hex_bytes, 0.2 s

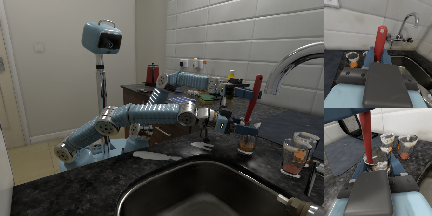R 315 244 607, 98 17 -12, -12 0 -99, 65. L 312 127 611, 31 -1 -95, -95 0 -31, 24. Camera 340, 1 28 96, 100 -2 0

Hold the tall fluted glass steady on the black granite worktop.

8008008008008008006A1800800800800800800FF8
